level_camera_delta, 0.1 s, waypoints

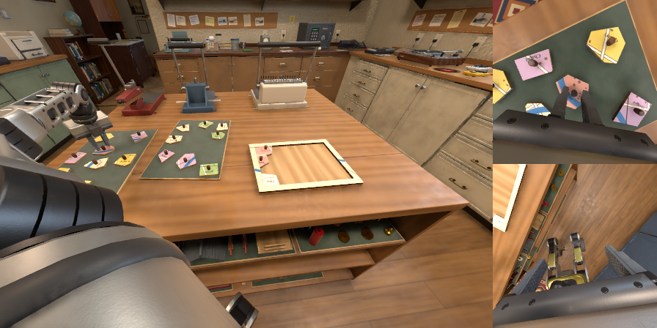R 285 67 29, 0 100 0, 78 0 -62, 110. L -556 360 524, -22 97 14, 55 0 84, 24. Base. Head 38 41. Camera 399, 0 66 75, 100 0 0

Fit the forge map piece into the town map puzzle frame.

R500500500 L500504500500499499500 B500500500
